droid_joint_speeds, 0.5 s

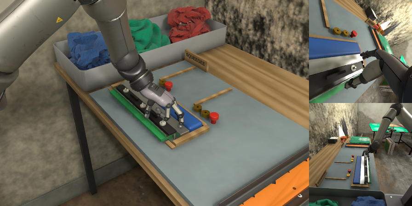R joints 135 20 20 118 -99 -56 140, 471 -195 60, 0 0 -100, 56 -83 0, 81, tips 12 -10 103, 20 90 104, 5 89 105, -9 33 55. Torso joints 747. Base. Camera 85 -756 582, 44 69 -57, 83 -55 -3

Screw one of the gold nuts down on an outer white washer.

[0.03, 0.05, -0.02, -0.17, 0.00, 0.13, -0.39, 0.34, -0.001, 0.041, 0.002, 0.000, -0.035, 0.003, 0.001, -0.033, 0.000, 0.000, 0.000, 0.000, 0.000, 0.000, 0.000, 0.000]
